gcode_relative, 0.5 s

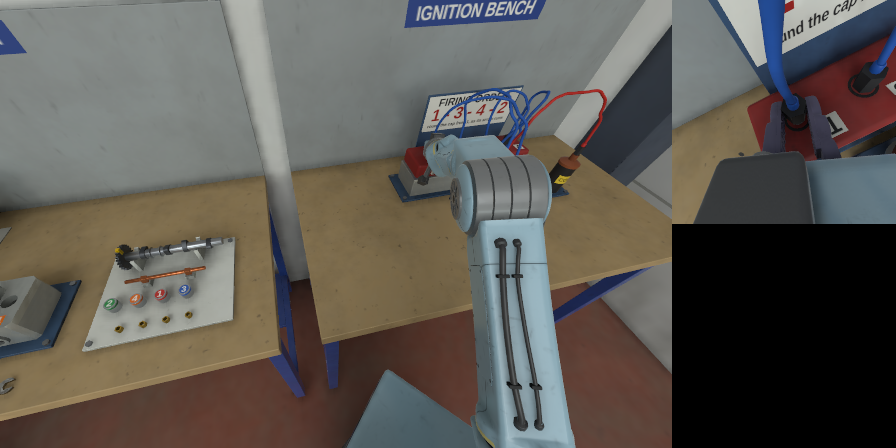R 757 393 163, 80 42 -43, 47 -88 1, 22. Base. Camera 3 228 630, 54 37 -76, 56 -83 0

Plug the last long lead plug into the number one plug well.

G91 G1 X0.7 Y-0.4 Z-27.3 A0.5 B2.1 C-0.1 S0.4
